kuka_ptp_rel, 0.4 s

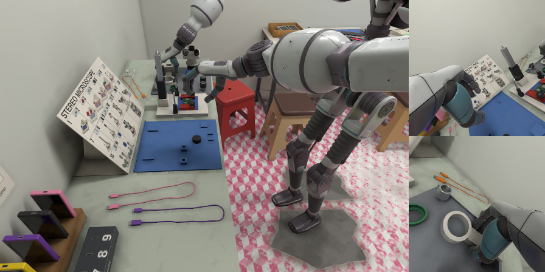R joints 95 70 -121 89 37 -37 71, 658 -617 829, -5 -17 -98, 96 -29 0, 46, tips 21 25 153, 34 91 155, 9 91 155. L joints 99 41 -111 120 7 -48 91, 658 -26 1027, 36 -21 -91, -79 45 -42, 47, tips 21 -24 153, 34 -92 155, 9 -92 154. Torso joints 548. Base. Camera 881 694 1478, -24 -72 -65, -95 32 -1

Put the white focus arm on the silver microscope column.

R: PTP_REL {A1 0.06, A2 0.07, A3 0.03, A4 0.10, A5 -0.04, A6 -0.05, A7 0.00}
R: GRIP(36.2)
R: SET_thumb({thumb_x -0.1, thumb_y 5.2, thumb_z 0.0})
R: SET_index({index_x -0.1, index_y -4.9, index_z -0.2})
R: SET_middle({middle_x 0.0, middle_y -6.1, middle_z 0.0})
L: PTP_REL {A1 0.05, A2 0.04, A3 0.01, A4 0.07, A5 0.00, A6 -0.04, A7 -0.01}
